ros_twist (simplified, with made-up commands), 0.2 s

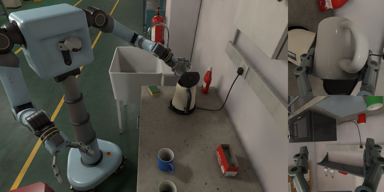R 605 -248 288, 88 13 -47, -14 99 1, 104. L 452 574 279, 47 61 -64, 56 36 75, 78. Camera 1010 -324 894, -56 54 -63, 69 72 0

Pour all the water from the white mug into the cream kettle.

right_twist: {linear: {x: 0.000, y: 0.001, z: 0.000}, angular: {x: 0.00, y: 0.00, z: 0.00}}
right_gripper: {position: 0.104}
left_twist: {linear: {x: -0.063, y: -0.135, z: 0.014}, angular: {x: -0.36, y: -0.34, z: 0.46}}
left_gripper: {position: 0.069}
